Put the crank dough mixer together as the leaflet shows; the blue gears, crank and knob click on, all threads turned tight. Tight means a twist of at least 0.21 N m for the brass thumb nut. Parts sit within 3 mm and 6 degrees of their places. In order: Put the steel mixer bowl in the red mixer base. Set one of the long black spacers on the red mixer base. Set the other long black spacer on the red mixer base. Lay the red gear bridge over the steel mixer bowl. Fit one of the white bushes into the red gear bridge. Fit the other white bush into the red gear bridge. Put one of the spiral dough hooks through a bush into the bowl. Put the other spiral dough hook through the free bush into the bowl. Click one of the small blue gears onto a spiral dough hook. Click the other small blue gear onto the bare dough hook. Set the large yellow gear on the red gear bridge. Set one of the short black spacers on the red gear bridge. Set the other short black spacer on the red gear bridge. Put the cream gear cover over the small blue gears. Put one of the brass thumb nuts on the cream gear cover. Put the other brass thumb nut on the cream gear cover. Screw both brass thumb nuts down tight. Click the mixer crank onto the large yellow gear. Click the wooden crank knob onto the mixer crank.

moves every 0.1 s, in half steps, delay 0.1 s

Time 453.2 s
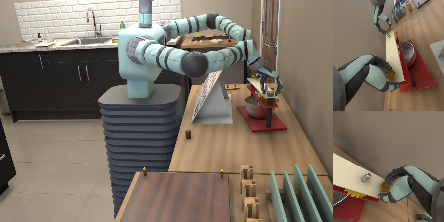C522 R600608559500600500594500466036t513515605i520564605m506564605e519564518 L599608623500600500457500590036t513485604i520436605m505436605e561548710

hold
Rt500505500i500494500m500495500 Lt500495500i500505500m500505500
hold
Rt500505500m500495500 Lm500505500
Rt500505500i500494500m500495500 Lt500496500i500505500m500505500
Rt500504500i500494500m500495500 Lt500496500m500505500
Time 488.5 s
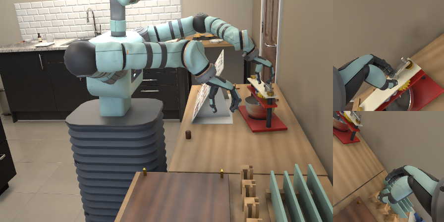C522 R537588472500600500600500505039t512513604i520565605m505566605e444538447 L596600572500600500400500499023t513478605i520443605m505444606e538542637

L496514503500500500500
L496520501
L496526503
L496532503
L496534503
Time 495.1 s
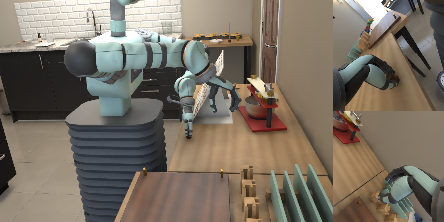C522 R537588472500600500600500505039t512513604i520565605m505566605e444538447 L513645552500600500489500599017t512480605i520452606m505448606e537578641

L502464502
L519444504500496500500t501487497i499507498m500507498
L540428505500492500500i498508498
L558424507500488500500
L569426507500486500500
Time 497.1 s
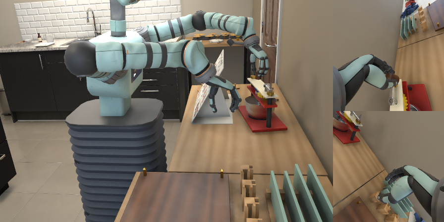C522 R537588472500600500600500505039t512513604i520565605m505566605e444538447 L589586558500600500445500584015t513478605i520452606m505449606e538540641

L556488507500490498500
L534502506
L513514504
hold
L498502502
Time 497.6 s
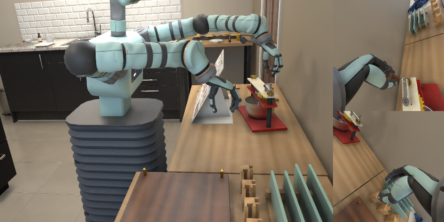C522 R537588472500600500600500505039t512513604i520565605m505566605e444538447 L600586559500600500441500581015t513478605i520452606m505449606e539543633

hold
L496498503
hold
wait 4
L496502499502500500500
L495508495506500499500
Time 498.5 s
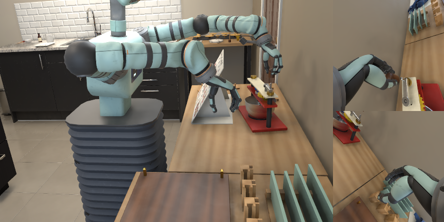C522 R537588472500600500600500505039t512513604i520565605m505566605e444538447 L600586559500600500441500581015t513478605i520452606m505449606e539544634

L495512493506500499500
L495510493506500499500
L495510495506500499500
L496510499
L496510503
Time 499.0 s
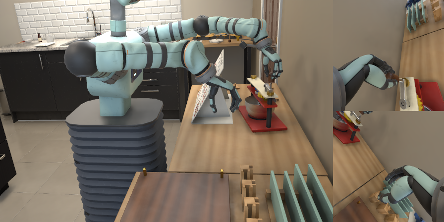C522 R537588472500600500600500505039t512513604i520565605m505566605e444538447 L600590557501600506441496580015t513478605i520452606m505449606e539544630

L496510503
L496510503
L496510503e501502494
L496510503
L497508505
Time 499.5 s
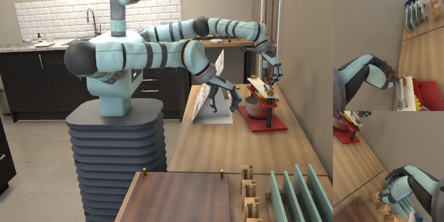C522 R537588472500600500600500505039t512513604i520565605m505566605e444538447 L600594557501600506441496580015t513478605i520452606m505449606e539545630

L497510505
L499510504
L499510504
L498508502
hold
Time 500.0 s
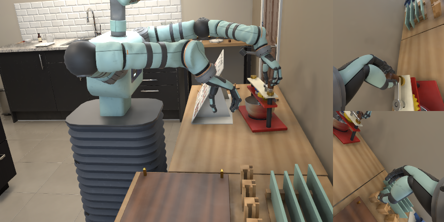C522 R537588472500600500600500505039t512513604i520565605m505566605e444538447 L600598557501600506441496580015t513478605i520452606m505449606e539547630

hold
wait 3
L497500505
hold
hold
Lt501490498i499505499m500505498
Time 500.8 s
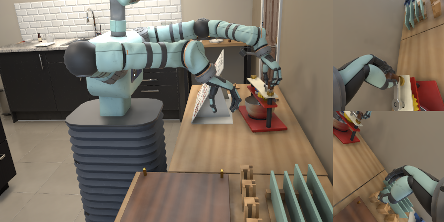C522 R537588472500600500600500505039t512513604i520565605m505566605e444538447 L600598557501600506441496580015t513478605i520452606m505448606e539547630

Lt500497499i500502499m500502499
L497498505t500501500i500499500m500499500
Lt500501500m500499500
Lt500502500i499498500m500498500
L498498502t500502500i500498500m500498500
Lt500505500i500493500m500494500
Lt500506499i500488499m500492499
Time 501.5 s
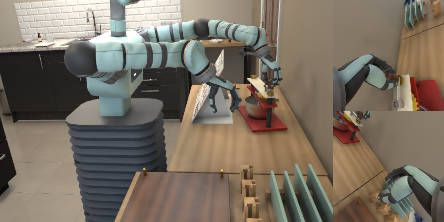C522 R537588472500600500600500505039t512513604i520565605m505566605e444538447 L600598557501600506441496580020t512480605i520450606m505446606e539547630

Lt500503499i500490499
Lt500499500
Lt500498500i500498500m500499500
hold
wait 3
L496492503
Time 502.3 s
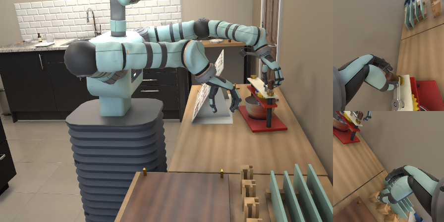C522 R537588472500600500600500505039t512513604i520565605m505566605e444538447 L600598557501600506441496580032t513483604i520439605m506439605e539547630

L496488503
L498480502498500500500
L499472504494500501500
L497468505492500502500
L497472505492500502500
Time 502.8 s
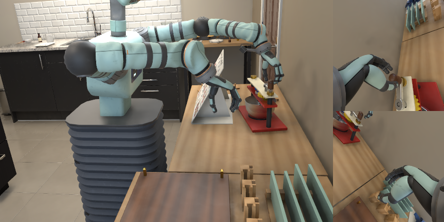C522 R537588472500600500600500505039t512513604i520565605m505566605e444538447 L600594557500600503441498580032t513483604i520439605m506439605e539546631

L497482505
L498492502498500500500
hold
hold
L498494509t500498500i500503500m500503500
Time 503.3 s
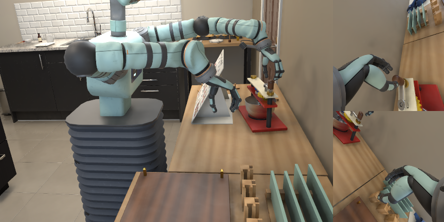C522 R537588472500600500600500505039t512513604i520565605m505566605e444538447 L600591557500600500441500581032t513483604i520439605m506439605e539545632

L498490513t500495500i500505500m500505500
Li500505500m500505500
Lt500496500i500506500m500505500
Lt500496500i500506500m500505500
L496496503i500506500m500505500
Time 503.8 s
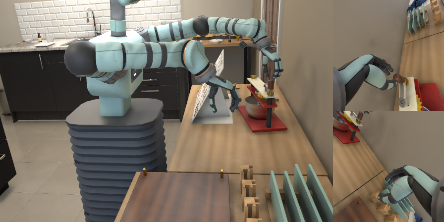C522 R537588472500600500600500505039t512513604i520565605m505566605e444538447 L600590559500600500441500581021t513478604i520445606m505444605e539545633

Lt500496500i500506500m500505500
Lt500496500i500505500m500505500
L499500504t500496500m500504500
L498502502t500496500
L496502503m500501500
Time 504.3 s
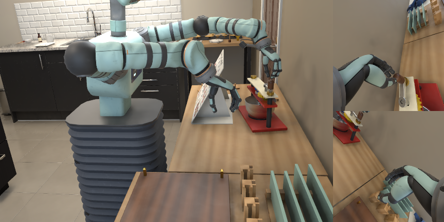C522 R537588472500600500600500505039t512513604i520565605m505566605e444538447 L600590559500600500441500581008t513473604i520452606m505451605e539545634

L496504503t501492497i499504498m500505498
L496506503t500499500i499500500m500501500
L498506502t500495499i499502499m500503499
L498510502t501489496i499505498m499505497
L496514503t502480491i498510496m499509495
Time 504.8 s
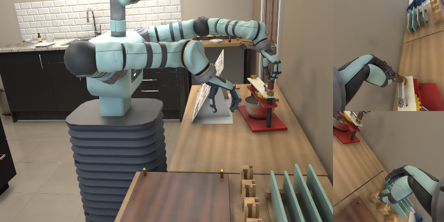C522 R537588472500600500600500505039t512513604i520565605m505566605e444538447 L600592559500600500441500581000t513467603i519454605m505455604e539546634

L497520505t499504501i501497501m500496501
L499524506t499507503i501496502m501495503
Li501495502
Li501495502m500497502
Lt499506502i501494502m500497502
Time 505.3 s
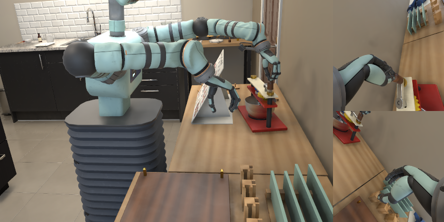C522 R537588472500600500600500505039t512513604i520565605m505566605e444538447 L599593558501600499441501580000t513467604i520455605m505455604e539547633

L502522508t500502501m500496502
L502520508t500503500i501491502m500493502
L502510508t500508500i501484501m500486502
L501498506t500513499i502476500m500479501
L501486504t500514499i501473499m500476500
L498476500t500510500i500490500m500484500
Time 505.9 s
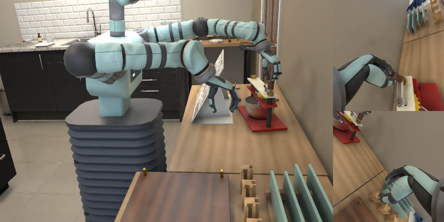C522 R537588472500600500600500505039t512513604i520565605m505566605e445538447 L600593559500600500441500580019t512475605i520442606m505445605e539547634

L494474501i499501500m500498500
L493480503i499507501m500505501
hold
hold
Lm500502500
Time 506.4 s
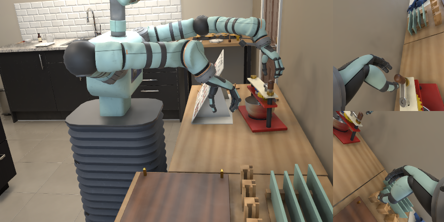C522 R537588472500600500600500505039t512513604i520565605m505566605e444538447 L599589559500600500441500581038t512485605i520435605m505435606e539545634

hold
Lt500497500i500504500m500504500
L496510501t500495500i500506500m500506500e501504494
L496526501t500495500e501508494
L498534500t500495500i500506500m500506500e502516491
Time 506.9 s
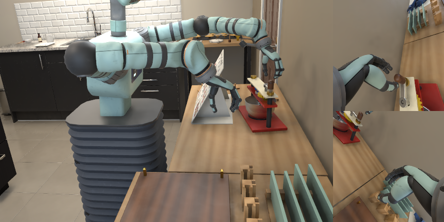C522 R537588472500600500600500505039t512513604i520565605m505566605e444538447 L600590559500600500441500581032t512484605i520439606m505439606e539545633

L500532500t500495500i500506500m500506500e501520494
L498522500t500495500i500506500m500506500e501518496
L496512503t500495500i500506500m500506500
L496504503t500500499i500507500m500506500
Lt500497499i500502499m500502499
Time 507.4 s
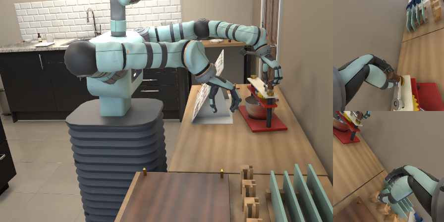C522 R537588472500600500600500505039t512513604i520565605m505566605e444538447 L600598558500600500441500581019t512478605i520447606m505447606e539548633

Lt501493498i499503499m500504498
Lt501488497i499502498m500504497
Lt501489498i499503499
Li499504499
L499494504
